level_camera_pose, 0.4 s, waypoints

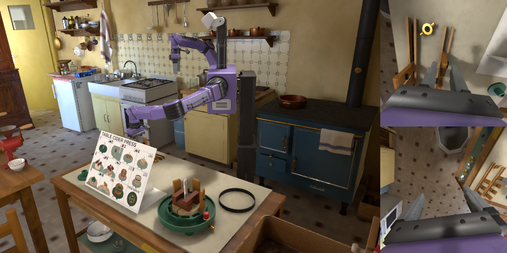R -106 308 1944, 0 100 0, -14 0 -99, 94. L -341 674 1491, 1 100 0, -62 0 -78, 34. Base. Camera 794, -1 35 94, 100 4 0
R474577736500600500486500401094 L415668623501600500438500422034 B500500500

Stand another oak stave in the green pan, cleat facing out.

L415671623500600500438500422034
